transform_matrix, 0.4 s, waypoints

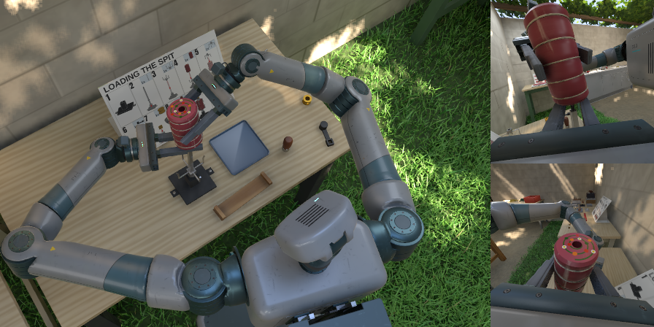R 498 208 1126, -36 82 -45, 93 32 -17, 71. L 493 158 1044, -11 -99 3, -99 11 0, 30. Base. Camera -117 276 2338, 36 -16 -92, -27 -96 6
right matrix: -0.011 0.933 -0.359 0.498 0.483 0.320 0.815 0.208 0.875 -0.165 -0.454 1.126; gripper: 0.071
left matrix: 0.003 -0.994 -0.109 0.493 0.025 0.109 -0.994 0.158 1.000 0.000 0.025 1.044; gripper: 0.030
base: 0.000 0.000 0.000

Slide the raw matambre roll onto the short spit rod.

right matrix: -0.150 0.946 -0.288 0.487 0.437 0.325 0.839 0.204 0.887 -0.001 -0.462 1.119; gripper: 0.086
left matrix: 0.000 -0.995 -0.104 0.493 0.021 0.104 -0.994 0.158 1.000 -0.002 0.021 1.041
